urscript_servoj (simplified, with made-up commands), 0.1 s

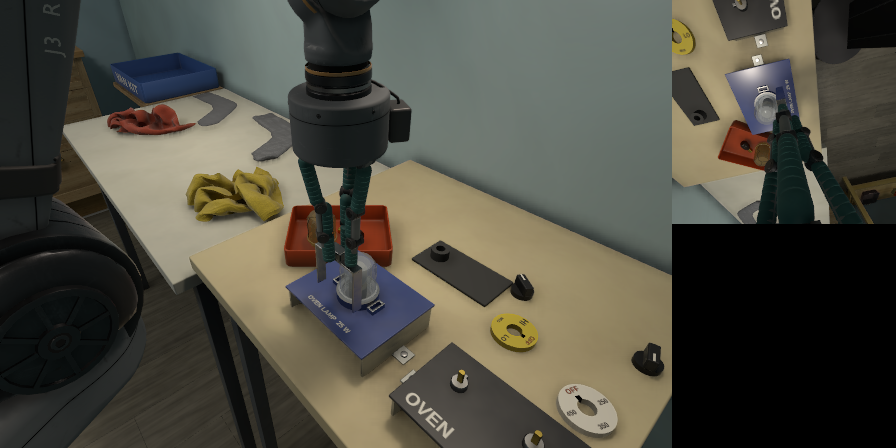R joints -28 18 13 119 -15 57 55, 489 126 154, 0 -1 -100, -86 -50 0, 18. Torso joints 777. Camera 235 -182 474, 51 64 -58, 77 -63 -2
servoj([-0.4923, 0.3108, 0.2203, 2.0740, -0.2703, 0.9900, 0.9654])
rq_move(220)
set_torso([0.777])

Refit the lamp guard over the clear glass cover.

servoj([-0.4720, 0.2960, 0.2978, 1.9758, -0.2731, 1.0019, 0.9546])
rq_move(238)
